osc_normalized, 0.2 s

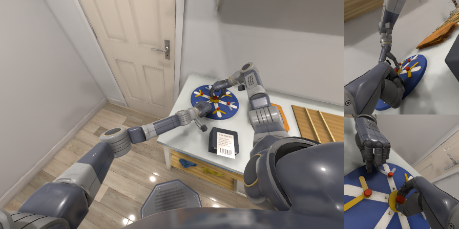R 588 -417 36, 0 -1 -100, 48 88 -1, 19, tips 15 29 125, 24 62 125, 6 64 126, -10 40 62, -21 40 56. L 489 -323 19, 25 -48 -84, -39 74 -54, 0, tips 21 -44 80, 17 -51 125, 6 -43 74, -10 -40 66, -22 -38 60. Base. Head -12 53. Camera 104 -15 585, 59 -13 -80, -21 -98 0

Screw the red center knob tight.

[0.002, 0.002, -0.001, -0.002, 0.004, -0.451, 0.92, 0.000, 0.000, 0.000, 0.000, 0.000, 0.000, 0.000, 0.000, 0.000, 0.000, 0.000, -0.009, -0.001, 0.003, -0.007, 0.000, 0.000, 0.000, 0.000, 0.000, 0.000, 1.00, 0.000, 0.000, 0.000, 0.000, 0.000, 0.000, 0.000, 0.000, 0.000, 0.000, 0.000, 0.000, 0.000, 0.000, 0.000, 0.000, 0.000, 0.000, 0.000, 0.000]
